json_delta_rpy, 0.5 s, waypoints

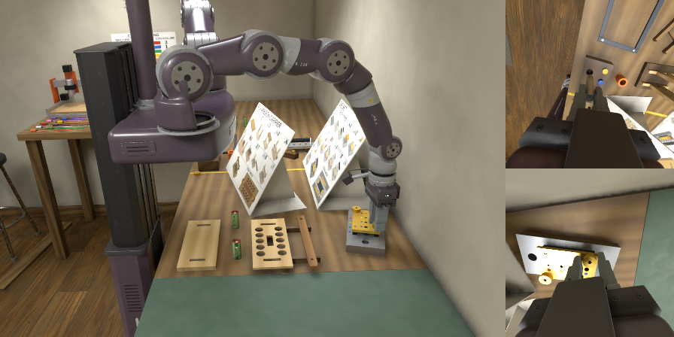R 526 -62 923, 0 1 -100, 5 -100 -1, 31. L -3 605 1018, 0 0 -100, 100 9 0, 17. Base. Camera 188 -994 1488, 0 92 -39, 100 -2 -3

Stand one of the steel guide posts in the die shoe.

{"right": {"position": {"x": -0.3, "y": -0.1, "z": -0.3}, "rotation": {"roll": -0.3, "pitch": -0.3, "yaw": 62.3}}, "left": {"position": {"x": -0.3, "y": 0.1, "z": 0.2}, "rotation": {"roll": -0.5, "pitch": 0.5, "yaw": 0.0}, "grip": 0.09}, "base": {"forward": 0.1, "left": -0.1, "turn_left": 0.0}}
